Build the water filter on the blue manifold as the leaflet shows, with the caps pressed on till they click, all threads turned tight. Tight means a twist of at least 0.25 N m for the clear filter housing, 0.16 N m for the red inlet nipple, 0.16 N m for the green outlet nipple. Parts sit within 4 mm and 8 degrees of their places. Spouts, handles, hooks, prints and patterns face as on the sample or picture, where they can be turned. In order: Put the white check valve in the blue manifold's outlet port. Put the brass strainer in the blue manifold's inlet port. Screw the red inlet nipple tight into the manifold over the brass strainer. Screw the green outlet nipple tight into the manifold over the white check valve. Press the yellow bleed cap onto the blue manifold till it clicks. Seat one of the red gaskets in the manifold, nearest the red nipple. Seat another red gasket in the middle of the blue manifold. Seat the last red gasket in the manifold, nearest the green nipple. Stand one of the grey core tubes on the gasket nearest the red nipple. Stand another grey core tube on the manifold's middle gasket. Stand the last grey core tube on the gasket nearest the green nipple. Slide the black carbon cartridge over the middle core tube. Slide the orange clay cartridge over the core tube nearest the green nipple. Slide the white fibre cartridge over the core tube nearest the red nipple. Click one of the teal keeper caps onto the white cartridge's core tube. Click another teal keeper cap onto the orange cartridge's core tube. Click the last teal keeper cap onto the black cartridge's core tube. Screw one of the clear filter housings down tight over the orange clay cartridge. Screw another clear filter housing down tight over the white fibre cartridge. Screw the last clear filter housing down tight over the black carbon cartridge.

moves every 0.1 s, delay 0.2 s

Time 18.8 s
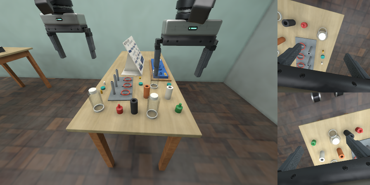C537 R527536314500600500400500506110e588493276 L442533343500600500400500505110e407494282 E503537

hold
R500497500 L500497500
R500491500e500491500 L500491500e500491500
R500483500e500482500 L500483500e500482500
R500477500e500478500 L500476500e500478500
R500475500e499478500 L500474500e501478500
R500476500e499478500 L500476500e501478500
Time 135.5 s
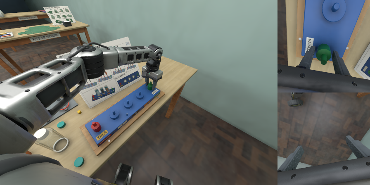C546 R621565270500600500518500598110e626532201 L517607361500600500430500572045e460541318 E515546

L500500500500451500500
L500500500500449500500e500496500
L500500500500449500500
L501499500500449500500
L500499500500449500500
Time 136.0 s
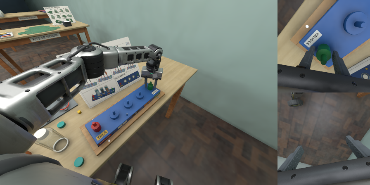C546 R621565270500600500518500598110e626532201 L517607361500600500401500511045e461540318 E515546

L500500500500449500500
L500500500500449500500
L500500500500449500500
L500500500500449500500
L500500500500448500500
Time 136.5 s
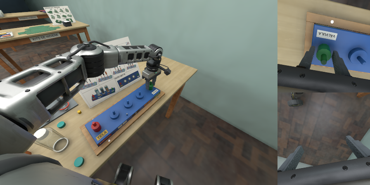C546 R621565270500600500518500598110e626532201 L517606361500600500441500419045e461539318 E515546

L500500500500448500500
L500500500500453500500
L500500500500471500500
L500500500500489500500
hold
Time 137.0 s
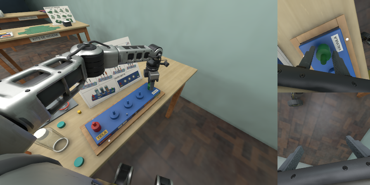C546 R621565270500600500518500598110e626532201 L517607361500600499527499404045e461539318 E515546

hold
L500500500501501500481
hold
L500500500500500500500
hold
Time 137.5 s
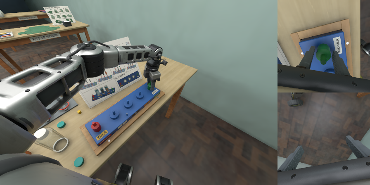C546 R621565270500600500518500598110e626532201 L517607361500600500531500405034e461539318 E515546

L500500500500504500500
L500500500500521500490
L500500500500540500500
L500500500500549500500
L500500500500551500500
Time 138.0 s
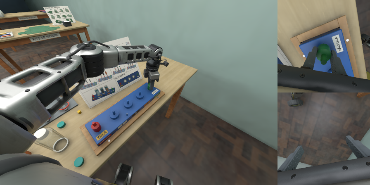C546 R621565270500600500518500598110e626532201 L517607361500600500500500400033e461539318 E515546

L500500500500551500500
L500500500500551500500
L500500500500552500500
L500500500500550500500
L500500500500543500500
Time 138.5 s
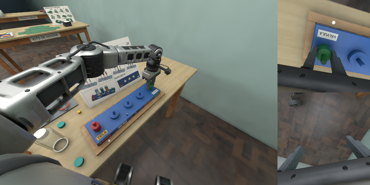C546 R621565270500600500518500598110e626532201 L517607361500600500418500443033e461540318 E515546

L500500500500535500500
L500500500500532500500
L500500500500532500500
L500500500500532500500
L500500500500531500500
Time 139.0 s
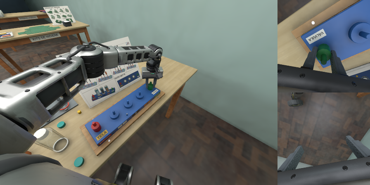C546 R621565270500600500518500598110e626532201 L517607361500600500400500506034e461540318 E515546

L500500499500520500500
L499500499500508500500
hold
hold
L500500500500502500512
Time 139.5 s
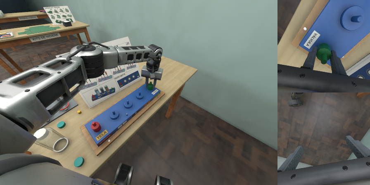C546 R621565270500600500518500598110e626532201 L517607361500600500406500533034e460540318 E515546

hold
hold
hold
L500495500
L500487500
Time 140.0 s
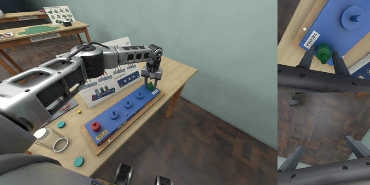C546 R621565270500600500518500598110e626532201 L517607361500600500406500535045e460540318 E515546

L498475499
L495463497
L485466490500502500500
L471481479500504500500
L458494471499506500500e444490501
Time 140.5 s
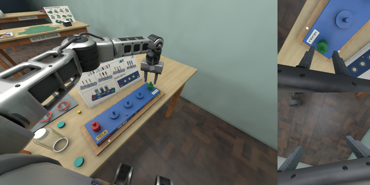C546 R621565270500600500518500598110e626532201 L514593359500600500407500536045e454533319 E515546

L453500468499508500500
L455503467499508500500
L458504469499506501500
L464504474499505501500
L474503481500503500500
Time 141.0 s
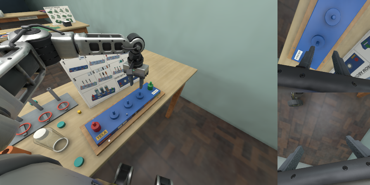C546 R621565270500600500518500598110e626532201 L491592342500600500412500548045e424530316 E515546

L484502489
L493501495
hold
hold
B499500501
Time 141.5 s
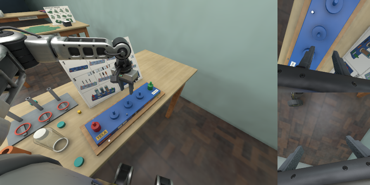C546 R621565270500600500518500598110e626532201 L483593337500600500413500550045e415530313 E515546

B497500509
B492500526
L499500500 B487499543
R499499501 B484499554
B484499557
L500500500 B485500552
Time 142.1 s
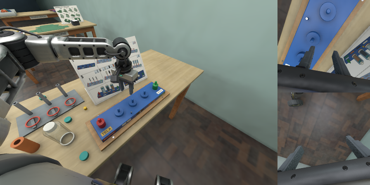C546 R621565270500600500518500598110e626532204 L483593337500600500413500550045e413530310 E515546

B488500540
R500500499 B494500521
B501499511
R501501500 L502500501 B509500519
B516501537
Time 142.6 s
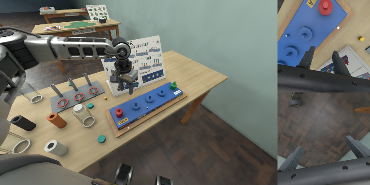C546 R621565270500600500518500598110e626532202 L483593337501600500413500550045e415530313 E515546

R499500502 L498501501 B521501552
B523501556
B521501551
B516501538
B508500520
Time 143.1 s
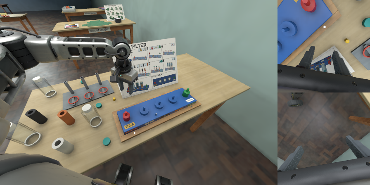C546 R621565270500600500518500598110e626532205 L483593337500600500413500550045e414530312 E515546

L501499499
R501500497 L502499499
hold
hold
hold
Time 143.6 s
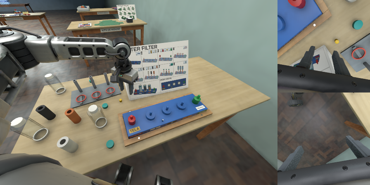C546 R621565270500600500518500598110e626532202 L484592337500600500413500550045e415530313 E515546

hold
L493508503500502500500
L486516506500504500500
L478526509500509500500
L474531511500512500500
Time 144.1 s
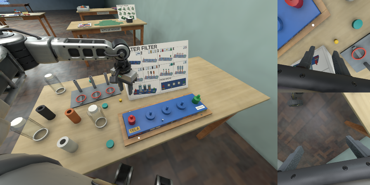C546 R621565270500600500518500598110e626532201 L481596338500600500415500552045e414532312 E515546

L478530509500510500500
L486523506500506500500
L493513503
hold
hold
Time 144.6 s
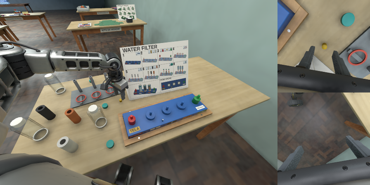C546 R621565270500600500518500598110e626532201 L471609342500600500423500564045e409537310 E515546

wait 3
L501499500
hold
L501500500
hold
hold
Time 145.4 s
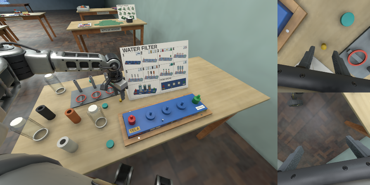C546 R621565270500600500518500598110e626532201 L472609342500600500423500564045e409537310 E515546

L499509500500500500492
L499517499
L500521499
L500519500
L500512500
L500504500
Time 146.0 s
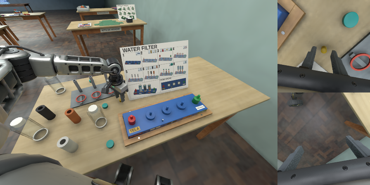C546 R621565270500600500518500598110e626532201 L471616342500600500423500564037e410541310 E515546

hold
hold
L500500500500500500462
hold
hold
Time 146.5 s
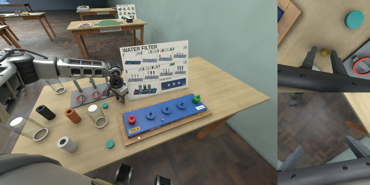C546 R621565270500600500518500598110e626532201 L471618342500600500423500564017e410541310 E515546

hold
L501494499500499500500
L504485497500498500500
L514477491500493500500
L528474482500486501500
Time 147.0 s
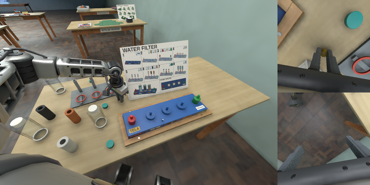C546 R621565270500600500518500598110e626532201 L472616342500600500423500563015e410541310 E515546

L540474474500479501500e523488512
L547477469500472500500e531488514
L550479467500468499500
L550480467499466500500
L551482467499466500500
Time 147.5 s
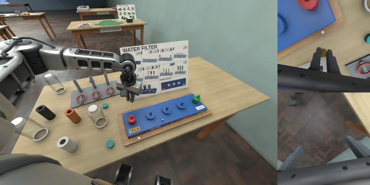C546 R621565270500600500518500598110e626532201 L493602327500600501403500525015e423535316 E515546

L551486466500466500500
L550495467500469499500
L547505469500474499500
L538513475500481499500
L525516483500489500500
